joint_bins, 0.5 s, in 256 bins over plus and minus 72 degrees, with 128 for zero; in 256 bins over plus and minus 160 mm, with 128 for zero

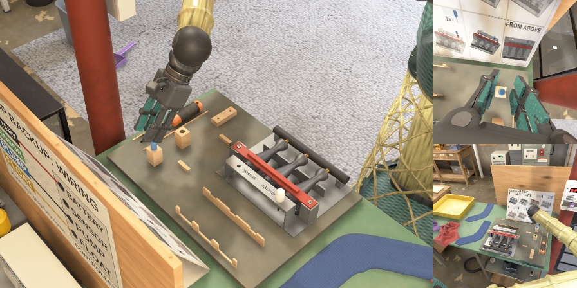R joints 133 79 38 111 66 62 63, 731 -590 133, 47 -22 -86, -42 -91 0, 32. Torso joints 612. Camera 1481 72 1108, -59 -37 -72, -54 84 1

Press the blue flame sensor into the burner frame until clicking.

124 127 126 127 125 122 130 72 128
